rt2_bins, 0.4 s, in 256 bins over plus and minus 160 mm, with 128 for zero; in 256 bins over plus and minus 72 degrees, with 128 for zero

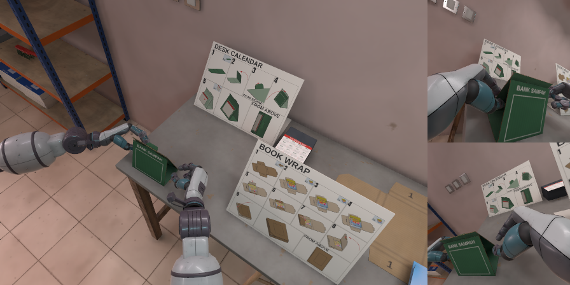R 761 186 93, -11 84 -53, 98 18 9, 4, tips 21 41 154, 24 76 155, 9 54 93. L 726 383 55, 44 -76 -48, -89 -32 -32, 0, tips 23 -50 153, 30 -67 154, 6 -67 154. Base. Camera 513 -287 958, 39 46 -79, 79 -61 3

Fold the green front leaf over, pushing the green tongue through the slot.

0 140 128 131 134 112 140 246 128 128 128 128 128 128 128 128 128 128 128 128 128 128 128 254 128 128 128 128 128 128 128 128 128 128 128 128
